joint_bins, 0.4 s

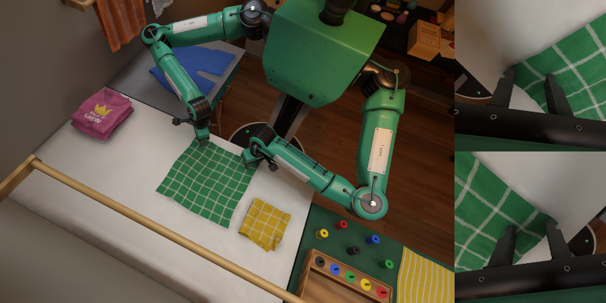R joints 59 56 -80 125 -114 86 104, 436 -236 794, 1 0 -100, -59 -81 -1, 40. L joints 66 22 -91 117 66 -91 149, 404 13 795, -1 0 -100, 81 -58 -1, 40. Torso joints 597. Base. Camera 866 102 1664, -45 -21 -87, -56 83 9

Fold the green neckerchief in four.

127 128 127 127 127 127 127 92 127 128 127 127 127 129 127 92 128 128 128 128
